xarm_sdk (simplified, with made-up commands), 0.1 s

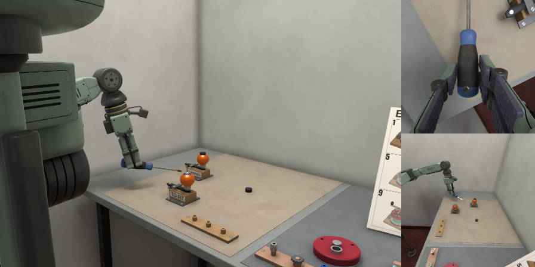R 663 216 96, 18 -16 -97, -65 -76 0, 30. Camera -93 -492 409, 83 51 -22, 52 -85 0
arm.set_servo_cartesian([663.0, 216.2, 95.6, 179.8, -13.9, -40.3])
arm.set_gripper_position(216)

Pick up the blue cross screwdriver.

arm.set_servo_cartesian([679.5, 189.8, 111.6, 179.7, -4.1, -23.7])
arm.set_gripper_position(156)
